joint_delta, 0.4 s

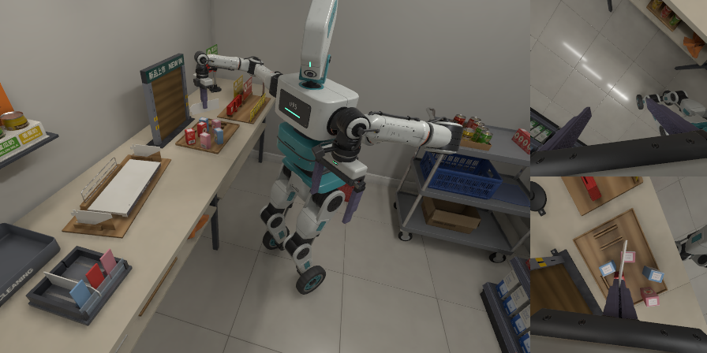R joints 95 102 -84 96 -90 101 -14, 296 -601 187, 0 0 -100, -14 99 0, 2. L joints 13 111 5 110 116 -100 21, 325 441 307, 0 0 -100, 0 -100 0, 128. Torso joints 367. Base. Camera 840 835 851, -46 -65 -60, -85 53 7

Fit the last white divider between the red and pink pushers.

R488435510496509496384498 L501500500500500500500500
